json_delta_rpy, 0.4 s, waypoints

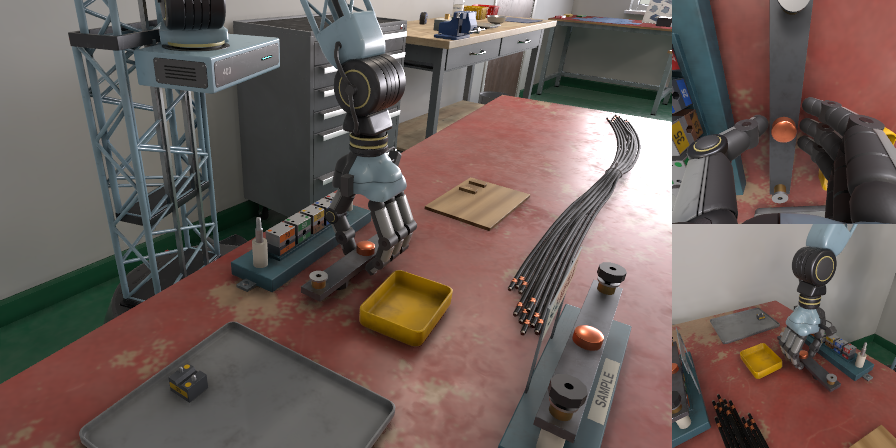R 619 -379 35, 4 -2 -100, 96 -29 4, 43, tips 0 -34 176, 30 32 178, 0 32 178, -30 32 178. Camera 812 -1107 477, -29 84 -47, 94 34 3

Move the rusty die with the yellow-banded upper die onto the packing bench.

{"arm": {"position": {"x": 0.6, "y": 0.8, "z": 9.3}, "grip": 0.36, "thumb": {"thumb_x": 0.0, "thumb_y": -7.4, "thumb_z": 0.0}, "index": {"index_x": 0.0, "index_y": 6.6, "index_z": 0.0}, "middle": {"middle_x": 0.0, "middle_y": 6.6, "middle_z": 0.0}, "ring": {"ring_x": 0.0, "ring_y": 6.6, "ring_z": 0.0}}}
